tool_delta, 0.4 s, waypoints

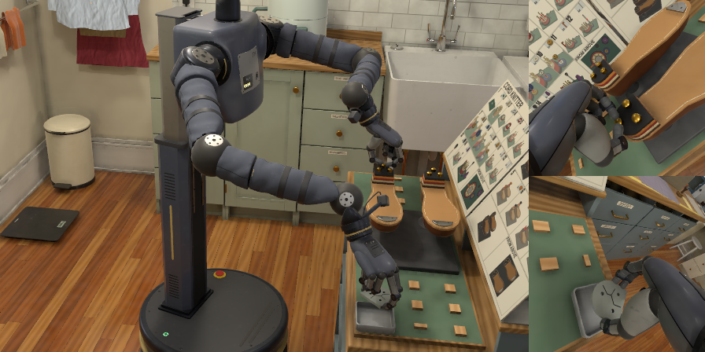R 272 839 1130, 0 100 0, 62 0 -79, 54, tips 14 11 124, 23 80 125, 7 80 125, -10 43 56, -22 42 51. L 358 756 1607, 0 100 0, -96 0 29, 2, tips 18 -34 106, 18 -57 109, 7 -45 63, -10 -43 56, -22 -42 51. Base. Camera 923, 1 44 90, 100 -3 0

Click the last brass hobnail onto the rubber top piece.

R500501500500500500486t502525496i499490499m500487497r500499500l501499501 L499499501500500501508t500506501i500494500m500501500r500500500l501500500 B500500499
